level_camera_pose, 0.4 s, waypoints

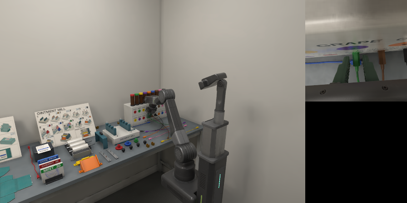R -42 662 1807, -27 90 35, 79 -1 62, 24. Base. Camera 732, 0 27 96, 100 1 0
R489665702473590535579499562024 B500500500

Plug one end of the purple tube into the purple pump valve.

R493658696470589533573499568024
